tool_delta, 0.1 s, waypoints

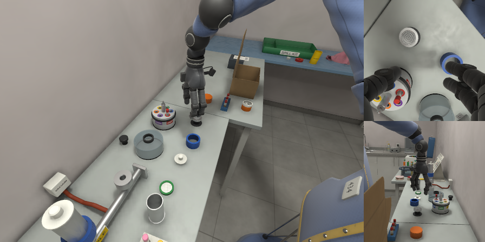R 52 407 565, -1 100 0, 32 0 -95, 72, tips 0 -50 176, 15 44 178, -15 44 178. Camera 545, 2 65 76, 100 -3 0

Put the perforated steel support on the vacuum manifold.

R553462550500500483502t500501500i500503500m500503500
